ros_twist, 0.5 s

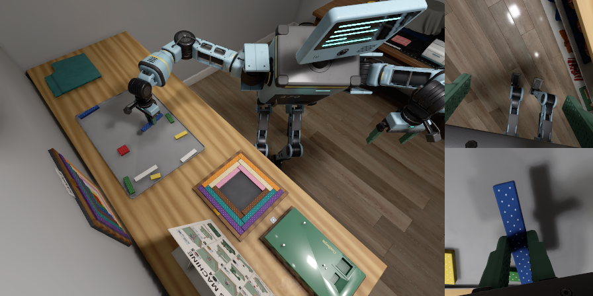R 215 -726 68, 0 0 -100, -61 -80 0, 21. L 478 182 295, 0 0 -100, 0 -100 0, 110. Base. Camera 925 -419 948, -53 3 -85, 2 100 3

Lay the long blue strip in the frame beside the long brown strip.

right_twist: {linear: {x: 0.167, y: 0.176, z: 0.000}, angular: {x: 0.00, y: 0.00, z: 0.62}}
right_gripper: {position: 0.013}
left_twist: {linear: {x: 0.000, y: 0.000, z: 0.000}, angular: {x: 0.00, y: 0.00, z: 0.00}}
left_gripper: {position: 0.110}
cmd_vel: {linear: {x: 0.000, y: 0.000}, angular: {z: 0.000}}
